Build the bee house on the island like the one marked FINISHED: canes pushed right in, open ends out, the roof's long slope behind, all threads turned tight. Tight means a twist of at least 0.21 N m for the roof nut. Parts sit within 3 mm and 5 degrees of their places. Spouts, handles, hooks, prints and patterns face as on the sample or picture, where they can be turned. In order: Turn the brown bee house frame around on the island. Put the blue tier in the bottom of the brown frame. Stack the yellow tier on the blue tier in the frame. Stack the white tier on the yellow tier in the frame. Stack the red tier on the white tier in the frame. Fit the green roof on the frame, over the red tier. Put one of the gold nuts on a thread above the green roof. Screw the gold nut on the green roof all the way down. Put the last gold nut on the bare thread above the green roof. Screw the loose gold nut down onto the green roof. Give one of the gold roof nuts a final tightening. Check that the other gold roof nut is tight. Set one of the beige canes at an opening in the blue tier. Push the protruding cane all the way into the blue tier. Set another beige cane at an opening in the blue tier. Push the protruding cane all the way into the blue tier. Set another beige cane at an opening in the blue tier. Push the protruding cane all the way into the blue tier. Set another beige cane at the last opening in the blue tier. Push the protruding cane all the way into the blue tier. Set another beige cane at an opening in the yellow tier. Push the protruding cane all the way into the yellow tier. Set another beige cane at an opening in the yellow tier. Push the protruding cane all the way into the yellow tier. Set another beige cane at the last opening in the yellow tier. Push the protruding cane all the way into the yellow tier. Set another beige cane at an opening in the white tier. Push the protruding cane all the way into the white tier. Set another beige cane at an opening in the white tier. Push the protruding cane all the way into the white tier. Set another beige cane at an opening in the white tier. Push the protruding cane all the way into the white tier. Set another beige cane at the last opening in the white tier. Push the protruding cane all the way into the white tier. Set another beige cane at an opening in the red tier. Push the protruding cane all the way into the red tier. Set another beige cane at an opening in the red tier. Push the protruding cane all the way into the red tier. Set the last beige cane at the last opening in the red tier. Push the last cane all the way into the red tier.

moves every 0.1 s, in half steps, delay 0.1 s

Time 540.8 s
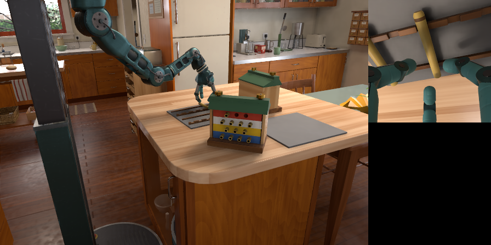C521 R529599598496598518410489541043t500471653i526515652m475515652e469554550

R502492516510570514500
R502492516510570514500
R502492516510568514500
R502492516512568514500
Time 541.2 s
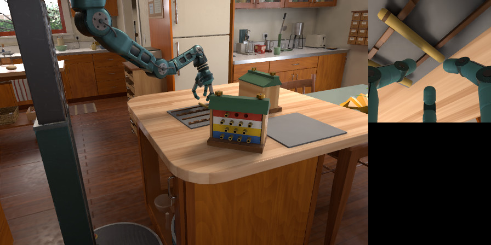C521 R530597601498596527444476579043t500471653i526515652m475515652e474546554

R502492516512570514500
R502494516510570516500
R502494516512568516500
R502496514512568514500
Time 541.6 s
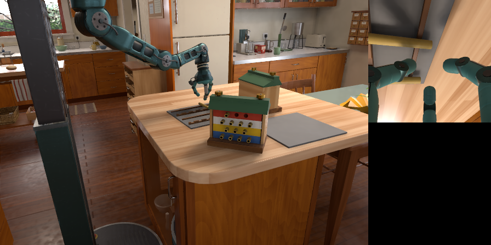C521 R530596605504593535493465593043t500471653i526515652m475515652e478538557

R504496512512570514500
R504496512512570514500
R504498510512568514500
R504500508510568514500
